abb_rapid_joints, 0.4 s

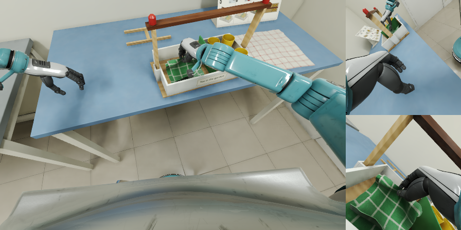R joints 65 34 -69 94 17 -42 53, 642 -91 86, 42 17 -89, 83 34 45, 0, tips 17 41 123, 20 57 126, 3 55 124. L joints 60 63 -50 83 104 -72 -59, 509 356 82, 0 1 -100, -36 93 1, 51, tips 16 -14 125, 21 -79 125, 4 -80 125. Torso joints 278. Base. Camera 144 -5 494, 47 -4 -88, -8 -100 0
T_ROB_R: MoveAbsJ [64.6,34.0,-69.5,94.4,16.7,-42.3,52.9], vmax, fine, tool0;
T_ROB_R: g_MoveTo 0.0;
T_ROB_R: Set_thumb [17.0,41.0,123.2];
T_ROB_R: Set_index [20.5,56.7,125.6];
T_ROB_R: Set_middle [3.5,55.0,124.3];
T_ROB_L: MoveAbsJ [60.0,62.8,-49.9,83.4,103.5,-71.9,-58.8], vmax, fine, tool0;
T_ROB_L: g_MoveTo 50.6;
T_ROB_L: Set_thumb [15.5,-13.8,124.6];
T_ROB_L: Set_index [20.8,-79.1,125.1];
T_ROB_L: Set_middle [4.1,-79.7,125.3];
Set_torso [278.5];
Set_base [0.0,0.0,0.0];

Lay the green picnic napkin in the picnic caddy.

T_ROB_R: MoveAbsJ [66.3,28.0,-71.1,81.5,19.5,-36.4,49.4], vmax, fine, tool0;
T_ROB_R: Set_thumb [17.0,52.9,118.8];
T_ROB_R: Set_index [20.0,45.7,121.5];
T_ROB_R: Set_middle [3.9,50.8,122.5];
T_ROB_L: Set_thumb [15.6,-13.9,124.6];
T_ROB_L: Set_middle [3.9,-79.1,125.5];
Set_base [0.0,0.2,0.0];
